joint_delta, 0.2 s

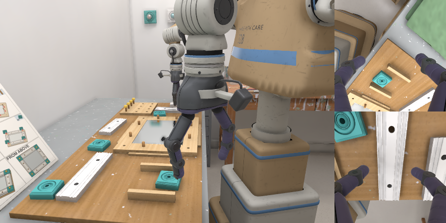R joints 102 73 -122 128 -70 -11 -107, 253 -405 74, 0 0 -100, -35 -94 0, 67, tips 0 -42 146, 0 41 147. L joints 117 50 -121 114 -74 11 -6, 356 348 171, 0 0 -100, 91 41 0, 80, tips 0 48 146, 0 -48 146. Torso joints 531. Base. Camera 465 691 374, -14 -94 -30, -99 16 -3

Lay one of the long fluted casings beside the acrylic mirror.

R500500500500500500496499t500500500i500500500 L500500500500500500500501t500500500i500500500
